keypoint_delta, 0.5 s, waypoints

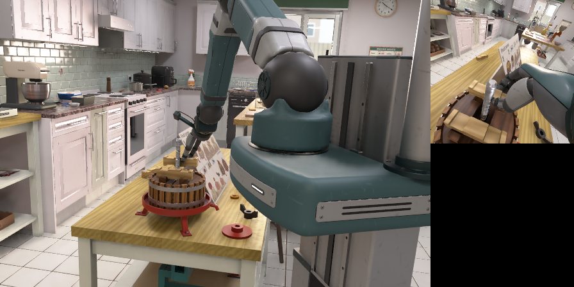R -87 322 1270, -42 90 12, 20 -4 98, 18, tips 15 29 124, 22 62 125, 4 63 125. Base. Camera 531, 1 21 98, 100 -4 0

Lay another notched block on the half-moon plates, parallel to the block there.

R499506499502499515496501486t502524491i499486495m500492497 B500500500
